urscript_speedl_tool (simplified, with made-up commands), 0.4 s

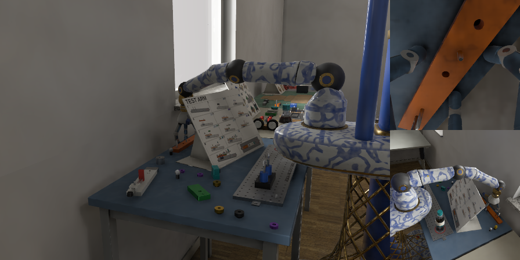R -47 430 1558, 0 100 0, -92 0 40, 76, tips 0 -46 147, 40 23 146, -40 23 147. Base. Camera 445, 0 24 97, 100 2 0

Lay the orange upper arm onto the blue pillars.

speedl(in_tool([0.000, 0.000, 0.000, 0.00, 0.00, 0.00]), a=5)
rq_move(138)
set_thumb([0.000, 0.013, 0.000])
set_index([-0.011, -0.008, 0.000])
set_middle([0.010, -0.008, 0.000])
set_base([0.000, 0.000, 0.000])
